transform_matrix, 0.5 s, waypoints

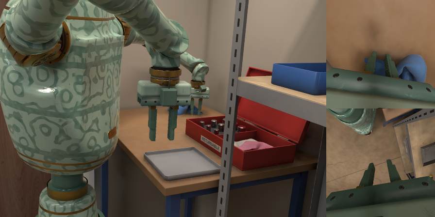R 343 -189 191, -1 -1 -100, 87 49 -1, 32. L 295 703 16, -1 0 -100, -98 -21 1, 22. Base. Camera 517 -933 449, -22 94 -25, 97 24 5
right matrix: -0.493 0.870 -0.008 0.343 0.870 0.492 -0.005 -0.189 0.000 -0.010 -1.000 0.191; gripper: 0.032
left matrix: 0.207 -0.978 -0.010 0.295 -0.978 -0.207 0.005 0.703 -0.007 0.009 -1.000 0.016; gripper: 0.022
base: 0.000 0.000 0.000

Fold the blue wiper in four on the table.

left matrix: 0.206 -0.978 -0.010 0.295 -0.979 -0.206 0.005 0.703 -0.007 0.009 -1.000 0.012
